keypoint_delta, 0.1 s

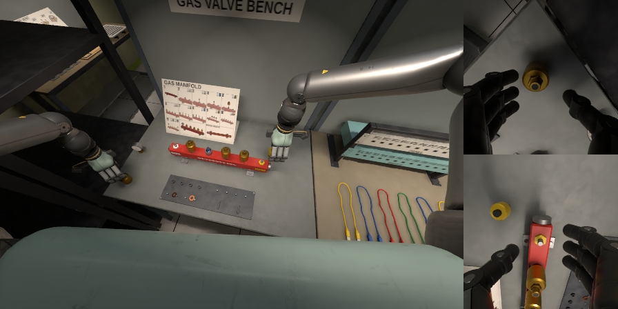R 187 571 384, -1 100 -1, -3 -1 -100, 56, tips 0 -37 145, 23 36 147, 0 36 147, -23 36 147. L -531 661 332, 0 100 0, -54 0 84, 56, tips 0 38 145, 23 -36 147, 0 -36 146, -23 -36 147. Base. Head 2 57. Camera 749, 0 84 54, 100 0 0

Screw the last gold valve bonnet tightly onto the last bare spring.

R500500500500500505500500496t500499500i500500499m500500500r500500500 L504511493497500504502500496t500499500i500500500m500499500r500499500 B500500500
